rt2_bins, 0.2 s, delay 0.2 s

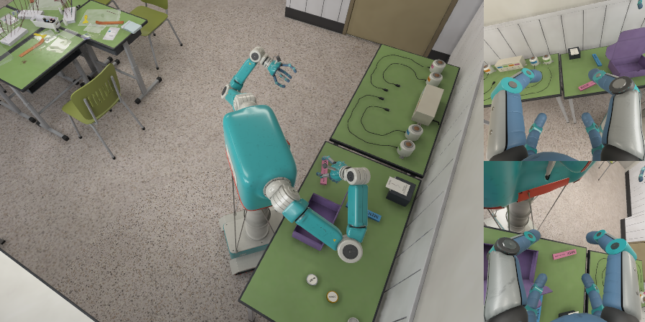R 280 -166 1214, -16 68 -72, 96 26 3, 86, tips 0 -51 123, 48 0 123, 0 48 123, -48 0 123. L 299 410 1229, 64 -66 -40, -42 -73 53, 87, tips 0 51 123, 49 0 123, 0 -49 123, -48 0 123. Base. Camera -251 -827 2501, 11 53 -84, 96 -26 -4

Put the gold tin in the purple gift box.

0 119 102 117 120 124 122 98 128 128 128 132 128 129 128 132 129 124 128 129 134 112 111 79 132 110 103 128 130 128 136 128 129 128 120 129 118 128 130 128 128 128
